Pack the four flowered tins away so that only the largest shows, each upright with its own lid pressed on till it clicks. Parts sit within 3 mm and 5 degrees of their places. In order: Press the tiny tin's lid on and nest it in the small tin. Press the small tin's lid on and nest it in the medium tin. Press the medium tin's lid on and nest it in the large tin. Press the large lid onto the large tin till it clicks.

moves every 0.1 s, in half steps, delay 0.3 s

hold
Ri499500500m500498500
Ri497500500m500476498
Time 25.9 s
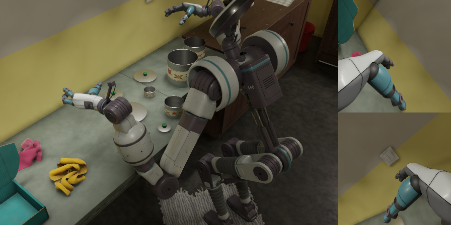C540 R506727732420530448444496583119t521486652i530630654m506630655e619813724 L406725556475520595596493527119t521513652i530370654m506370654e490819507

Ri494500500m501446482
Ri493500499m502435454
Rm502454449
Rm502481465
hold
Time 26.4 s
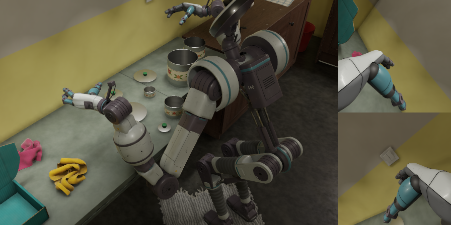C540 R506727732420530448444496583114t521486652i528629653m506613653e619813724 L406725556475520595596493527119t521513652i530370654m506370654e490819507

Rm500498492
Rm500500494
Rm500500496 B498501500
B491503499
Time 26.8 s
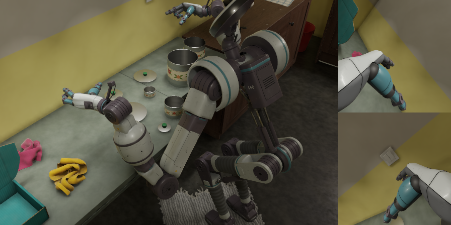C540 R506727732420530448444496583083t521486652i522626654m508555599e619813724 L406725556475520595596493527119t521513652i530370654m506370654e490819507

B482506499
B473509498
B464512497
B456515496
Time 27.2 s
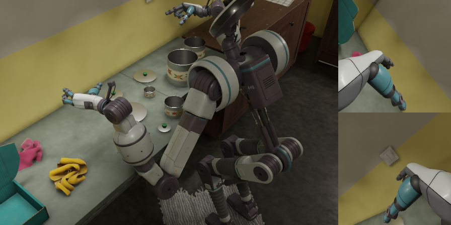C540 R506727732420530448444496583083t521486652i522626654m508554593e619813723 L406725556475520595596493527119t521513652i530370654m506370654e490819506

B449517496
B443519496
B437521495
B433523495
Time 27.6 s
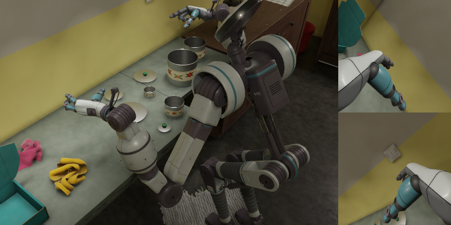C540 R512727721420530448445496583083t521486652i522626654m508554593e626813710 L411725546475520595596493526119t521513652i530370654m506370654e495819494

B431524494
B430524494
B430524494
B431524495
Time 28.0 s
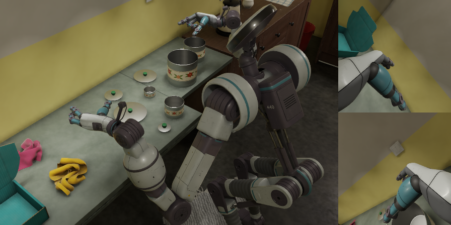C540 R525727696419530449446496584083t521486652i522626654m508554593e637814685 L421725522477520595597493525119t521513652i530370654m506370654e504819471

B433523495
B436522495
B441520495
B447518496
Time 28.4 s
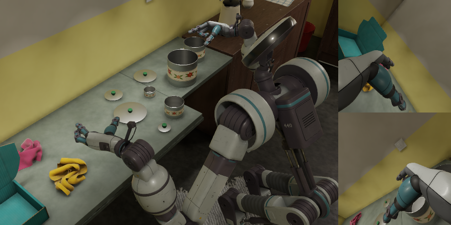C540 R536727672418530451447496585083t521486652i522626654m508554593e650814657 L431725500478520596597493524119t521513652i530370654m506370654e513819445

B454515496
B462513497
B470510497
B479507499
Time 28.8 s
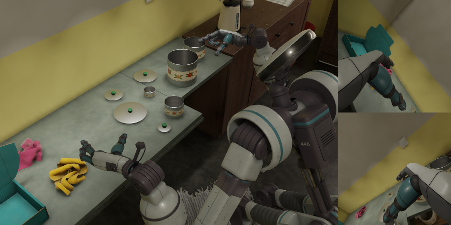C540 R548726648418530452448495586083t521486652i522626654m508554593e661814632 L440725477480520596597493522119t521513652i530370654m506370654e521819422

B488504499
hold
hold
hold
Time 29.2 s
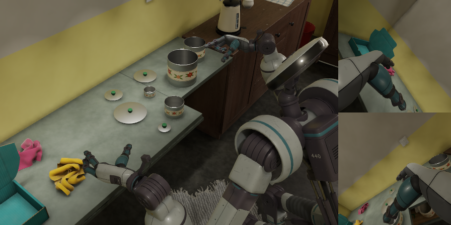C540 R555726633417530453449495586083t521486652i522626654m508554593e667814619 L445725463480520596597493521119t521513652i530370654m506370654e525819410

hold
hold
hold
hold
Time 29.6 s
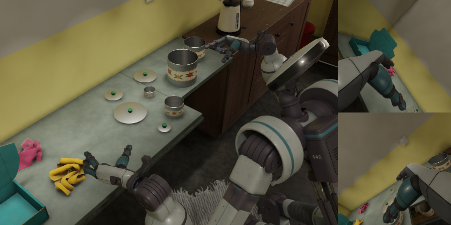C540 R555727633417530453449496586083t521486652i522626654m508554593e667813618 L445725463480520596597493521119t521513652i530370654m506370654e525819409

hold
R482510484507498492500t500503501i499497501
R460522466515496484500t500506501i500493500
R439532449520494477500t500509501i500491500
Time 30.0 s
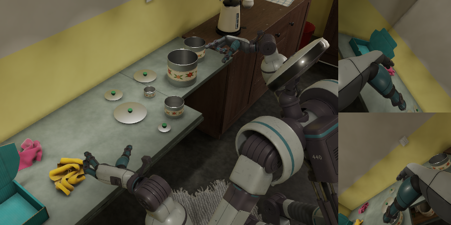C540 R555727632417530453449496586083t521486652i522626654m508554593e667813618 L445725462480520596597493521119t521513652i530370654m506370654e525819409

R429538440522492472500t500510500i500490499
R427540437524492471500t500510500i500491500
R427542437526492470500t500510500i500490500
R426544435526492470500t500510500i500490500
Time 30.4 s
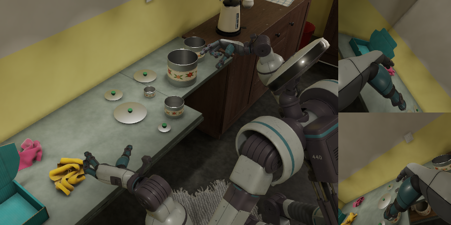C540 R547732625423544454446493584070t522494653i522616655m508554593e665810621 L445725462480520596597493521119t521513652i530370654m506370654e525819409

R424544436526492470500t500511500i500489500
R424546436526492470500t500511500i500489500
R427546437526492470500t500511500i500489500
R426546435526492470500t500511500i500495500
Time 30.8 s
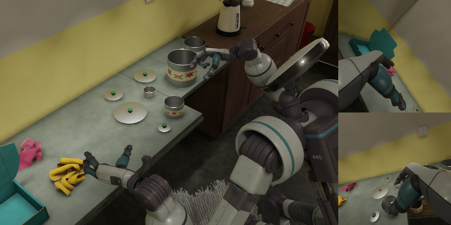C540 R532742612437567460439490579051t522507653i522603655m508554593e654802628 L445725463480520596597493521119t521513652i530370654m506370654e525819409

R426548435526492470500t500510500i501495500
R426550435526492470500t500498500i500499500
R427552437526492470500t500504499i501491499m500500498
R430556438525492473500t499500500i500499500m500501500
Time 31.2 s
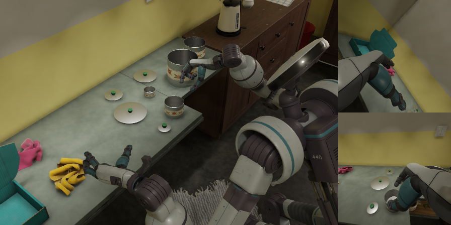C540 R520751601452582469434489574033t522519653i522592655m508554593e637793631 L445725463480520596597493521119t521513652i530370654m506370654e525819409

R430558438525492473500t500504500i500499500m500500501e418442494
R432562439524492471500t500504500e428406511
R437564445525492473500t501507499i501492499m500500499e433380517
R452562458522492477500t500500501i499500500m500501500e448398511
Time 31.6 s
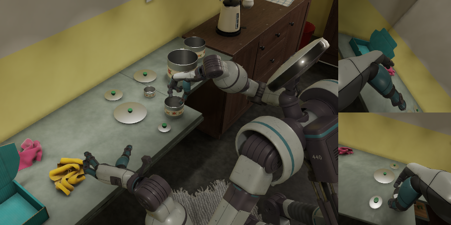C540 R504764587474595485427491567027t521524653i523588654m508555592e618785628 L445725462480520596597493521119t521513652i530370654m506370654e525819409

R470554472516494482500t500501500i500499500m500500501e462424504
R485530487507498490500t499499501i499504501m500500501e483450506
R497512497t500501500e497468508
R501502502500500500500
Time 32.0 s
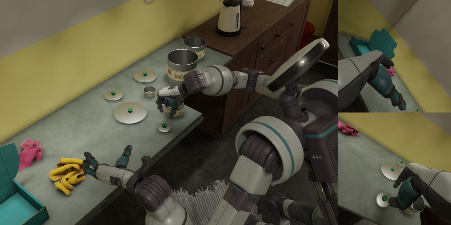C540 R494777578493600501422494562023t522527653i522586654m509555592e604765630 L445725462480520596597493521119t521513652i530370654m506370654e525819409

hold
hold
R498524501t500502500i500498500
R499548503t500504499i501495499m500500499
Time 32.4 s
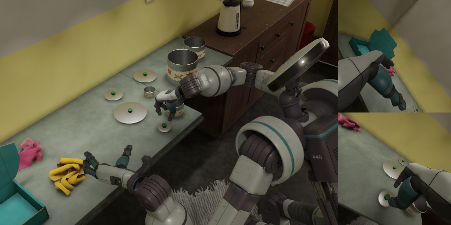C540 R493780577496600504422495562023t522528653i522588655m509555593e602758631 L445725463480520596597493521119t521513652i530370654m506370654e525819409

R497564503t500502500i500498500m500500499e515532500
R497558503t500503499i500496499e513528500
R498548501t500507499i501492499m500500498e511522499
R500536500t499501500i500498500m500500501
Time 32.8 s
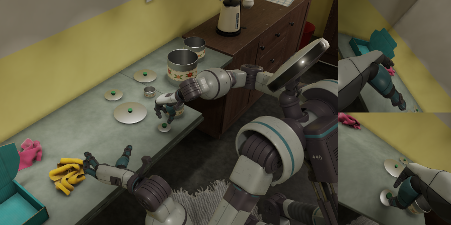C540 R493784577496600503421495562020t522530653i522586655m509555593e603760631 L445725462480520596597493521119t521513652i530370654m506370654e525819409

R500518500t500501500i500499500m500500501
Rt501507499i501493499m500500498
Rt500498501i500501500m500500501
Rt500502500i500497500m500500499
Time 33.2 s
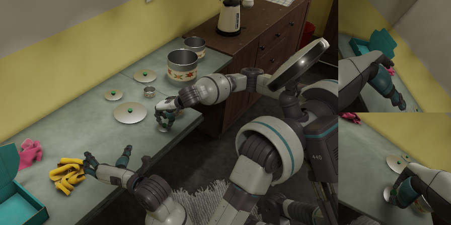C540 R492795578496600503421495562013t521534652i523581654m509554592e605765631 L445725462480520596597493521119t521513652i530370654m506370654e525819409

Rt500508498i501491498m500500497
Rt501515496i502484495
Rm500500496
Rt501515496i502485495m500500496
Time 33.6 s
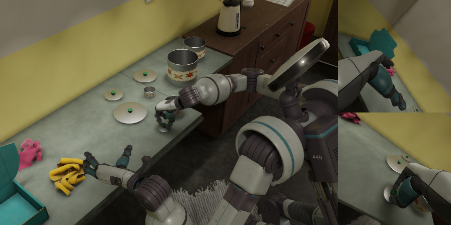C540 R492795578496600503421495562010t522536652i523579654m509554592e605765631 L445725462480520596597493521119t521513652i530370654m506370654e525819409

R500502500i502486496m500500496
R500494500m500500496
R500480500t502515496m500500496
R499464498
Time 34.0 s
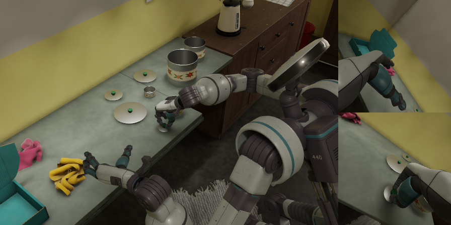C540 R492795578496600503421495562007t521538652i524576654m509555586e605765631 L445725462480520596597493521119t521513652i530370654m506370654e525819409

R499454498t502516496i502485495m500500497
R500462500
R500480500m500501498
hold
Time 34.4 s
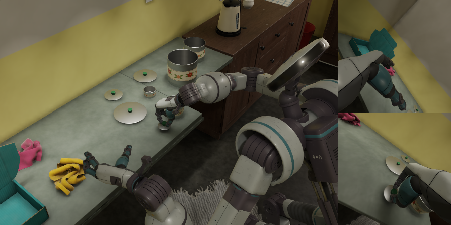C540 R492791578496600503421495562006t521538652i524576654m509555582e604764631 L445725463480520596597493521119t521513652i530370654m506370654e525819409

hold
hold
R499472507500496500500e504478509
R495444518500490500500e507462515
R487422543500486500500e514452522
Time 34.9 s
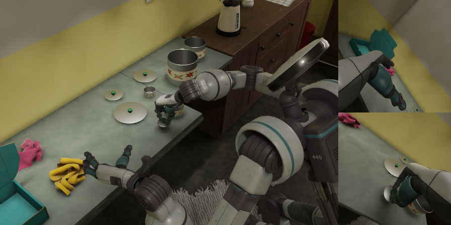C540 R492786578496600503421495562007t521539652i524576654m509556579e603762631 L445725462480520596597493521119t521513652i530370654m506370654e525819409

R483424567500484500500e522456525
R476432590498482501500e530462526
R472448603498482501500e533470524
R469466609500482500500e532480521
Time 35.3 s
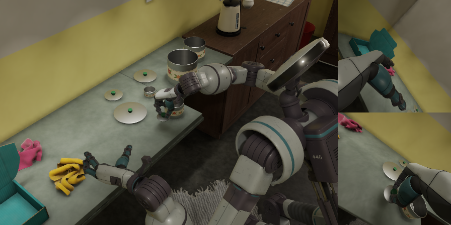C540 R491777581496600503418495557007t521539652i524576654m509556579e604756633 L445725462480520596597493521119t521513652i530370654m506370654e526819409

R468474614501482502500e527484516
R467486614501482502500e521488512
R467494616501482502500
R467504616501482502500
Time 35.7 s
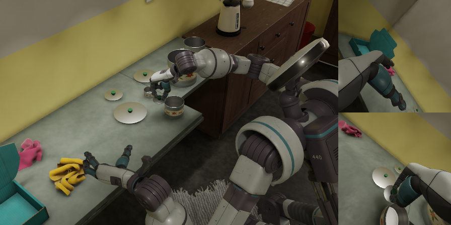C540 R485766601496600502411496546007t521539652i524576654m509556579e610749638 L445725463480520596597493521119t521513652i530370654m506370654e525819409

R468512614501482502500
R468524612501484502500
R471536604501484502500e491506495
R477546579501486502500e491510495
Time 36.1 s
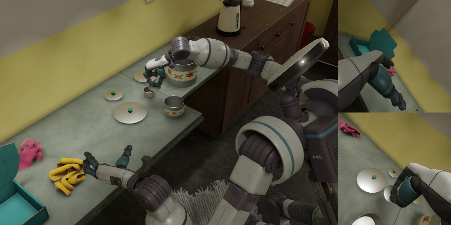C540 R479764624496600502406495534007t521539652i524576654m509556579e613747640 L445725462480520596597493521119t521513652i530370654m506370654e525819409

R485546549501490502500
R494534520500494500500
R498516505
hold
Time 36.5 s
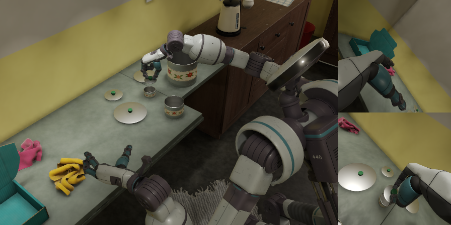C540 R473770644495600501403495523007t521539652i524576654m509556579e611748639 L445725463480520596597493521119t521513652i530370654m506370654e525819409

hold
hold
hold
R499524498
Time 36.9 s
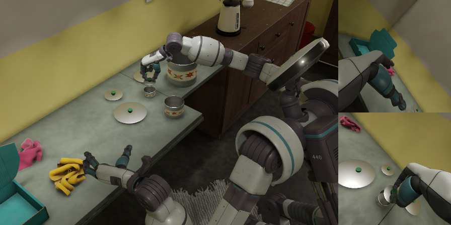C540 R472774647495600501402495521007t521539652i524576654m509556579e611750638 L445725462480520596597493521119t521513652i530370654m506370654e525819409

R497546495
R497554495
R497542497
R497532499
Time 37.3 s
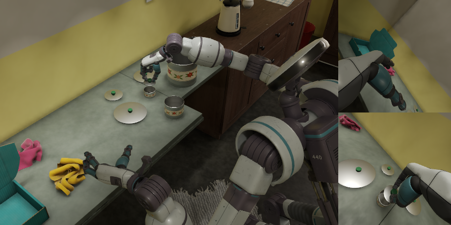C540 R472775647495600501402495521007t521539652i524576654m509556579e611750638 L445725462480520596597493521119t521513652i530370654m506370654e525819409

R499528498
R500526500
R500526500
R501538502e506512499
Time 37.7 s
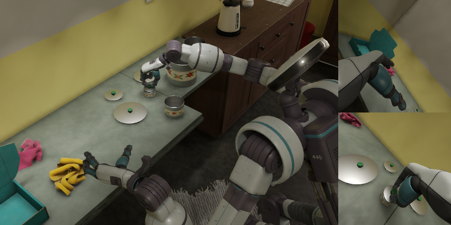C540 R471785646495600501402495521007t521539652i524576654m509556579e611756637 L445725462480520596597493521119t521513652i530370654m506370654e525819409

R499546503
R499548503
R499546503
R497530503
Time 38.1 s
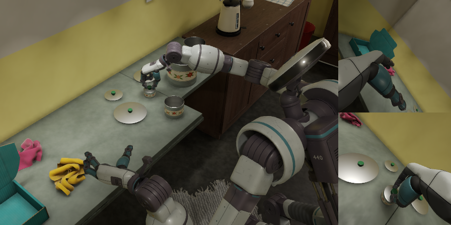C540 R471787646495600501402495521006t521540652i524577654m509556579e612757637 L446725462480520596598493521119t521513652i530370654m506370654e526819409

R497508503
R499482503
R500458500
R500442500
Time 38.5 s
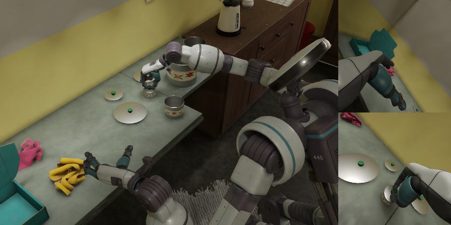C540 R471787646496600500402496521006t521540652i524577654m509556579e611756637 L446725462480520596597493521119t521513652i530370654m506370654e526820409

R501448497501500502500
R500472500
R498490501
hold
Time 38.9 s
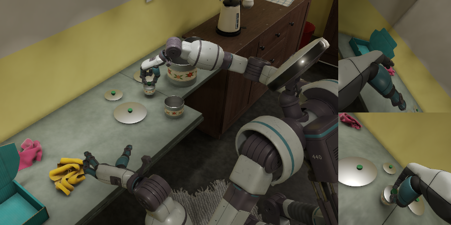C540 R471780646495600501402495521006t521539652i524577654m509556579e611753637 L445725463480520596597493521119t521513652i530370654m506370654e525819409

R500498500
hold
hold
hold
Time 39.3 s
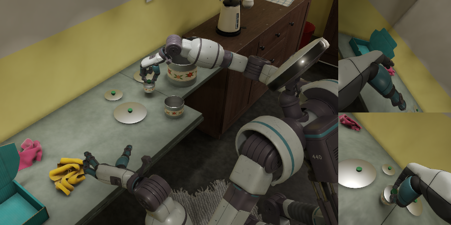C540 R471777646495600501402495521006t521539652i524577654m509556579e610752637 L445725463480520596597493521119t521513652i530370654m506370654e526819409

hold
R503492497500502500500e504490505
R507480490500506500500
R519462478500512500500
R531448462500518500500
R547440443500524500500
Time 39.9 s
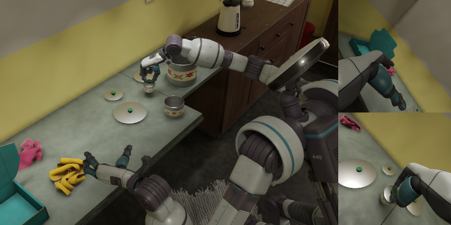C540 R471776646495600501402495521006t521539652i524577654m509556579e611751638 L445725463480520596597493521119t521513652i530370654m506370654e526819409

R558442429500528500500e530476517
R566452419499530498500e532480516
R569460415499530498500e523482512
R572472412499530498500e518486510
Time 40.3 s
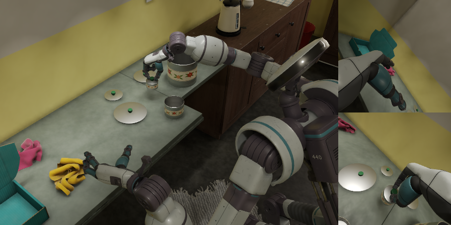C540 R477767639495600502406494533006t521539652i524577654m509556579e615748640 L445725463480520596597493521119t521513652i530370654m506370654e525819409

R572482412499530498500
R567500416498528496500
R557514428498526496500
R542524448498520496500
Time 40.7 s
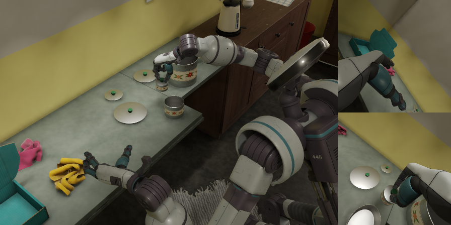C540 R491758623494600503415494552006t521539652i524577654m509556579e620745643 L445725462480520596597493521119t521513652i530370654m506370654e525819409

R527524468499512498500e497506497
R513518485499506498500
hold
hold
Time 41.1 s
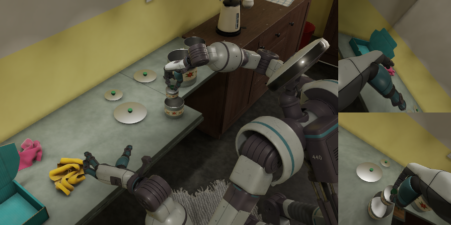C540 R503760608495600504425494566006t521539652i524577654m509556579e621747643 L445725462480520596597493521119t521513652i530370654m506370654e525820409

hold
R501518502
R500538504
R501556506
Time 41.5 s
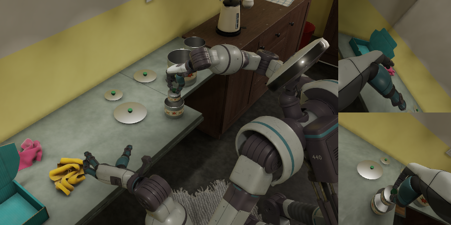C540 R505762606496600503427494568006t521539652i524577654m509556579e621747643 L445725462480520596597493521119t521513652i530370654m506370654e525820409

R500562504
R501568502e514532498
R502572499e514534496
R500558500e512526497
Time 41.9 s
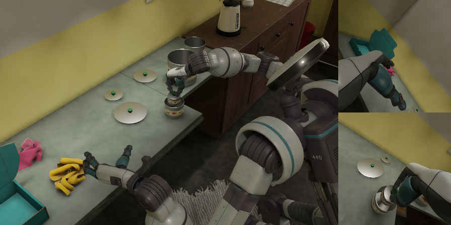C540 R505769607496600503427495568006t521539652i524577654m509556579e622751643 L445725462480520596597493521119t521513652i530370654m506370654e525820409

R502544499
R500526500
R502522499
R500512500
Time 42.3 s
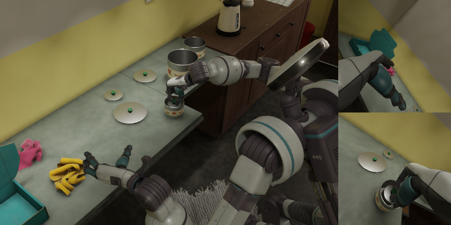C540 R505782607496600503427495568006t521539652i524577654m509556579e625758642 L445725462480520596597493521119t521513652i530370654m506370654e525819409

hold
hold
R500506500
R500502500t501511497i502488497
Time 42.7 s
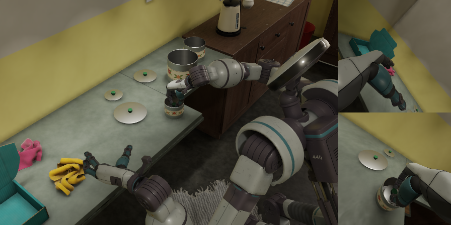C540 R505785607496600503427495568006t521540652i524577654m509556579e626760642 L445725462480520596597493521119t521513652i530370654m506370654e525819409

R500500500t500504499i500496499
Rt500499500i500501500
hold
Rt500499500
Rt500499500i500501500
R500498500
R500480500t500499500
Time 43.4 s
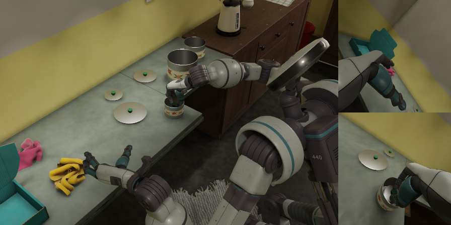C540 R505785607496600503427495568009t521538652i523579654m509556579e626760642 L445725462480520596597493521119t521513652i530370654m506370654e525819409

R498458501t501498500
R498442501t500495500i499504500m500499502e489466505
R493442503498502501500t500492501i499507500m500499507e486466502
R466450518495504504500t500493501i499507500m500500507e477474497
R435466532493506508500m500500508e465488490
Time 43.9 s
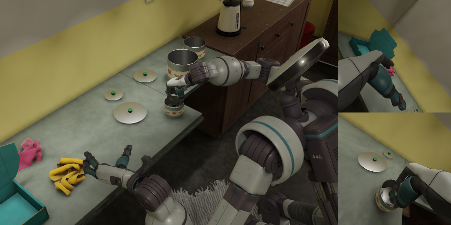C540 R505782607496600503427495568011t521537652i523580654m509556579e625758642 L445725463480520596597493521119t521513652i530370654m506370654e525819409

R413482545490508511500m500500503e458498484
R403490547489510514500t500499500m500500503e453502480
R401496548490510516500m500500503e452506476
R399500549490510516500e448508473
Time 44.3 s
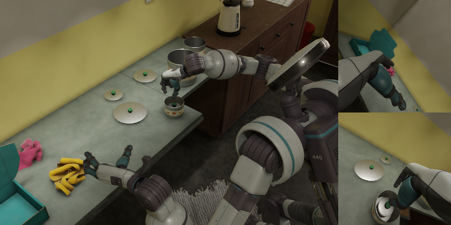C540 R499772610493600501429495570022t521529653i522587654m509555587e620753642 L445725462480520596597493521119t521513652i530370654m506370654e525820409

R400502550490510516500m500500503e447508471
R400506550491510515500e446506470
R400510550491510515500e445504466
R399512549490510516500e443504462
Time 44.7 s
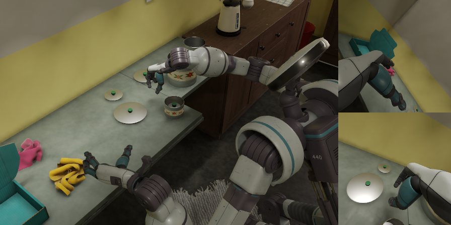C540 R476770620484598492435495576022t521528653i522588655m509554591e610753637 L445725462480520596597493521119t521513652i530370654m506370654e525819409

R401514548490512518500e440502460
R401518548490512518500e435500455
R401522548492512517500e435498449
R401526548491510515500e429488442
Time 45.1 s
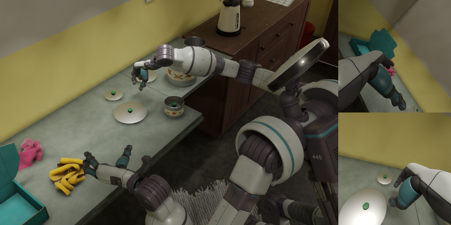C540 R455772630474596485440496580022t521528653i522588655m509554593e598753630 L445725462480520596597493521119t521513652i530370654m506370654e525819409

R404536544491510515500e432470443
R411542541491510515500e437456443
R434544535493510514500e451464455
R460540523496508511500e467482467
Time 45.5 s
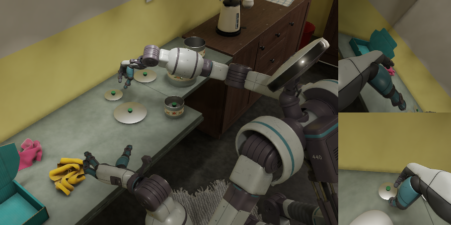C540 R435776639465592480446497584023t521528653i522588655m509554593e584751620 L445725463480520596597493521119t521513652i530370654m506370654e525819409

R482528513499506507500e487494486
R494512505500502504500e499496498
Re504496505
hold
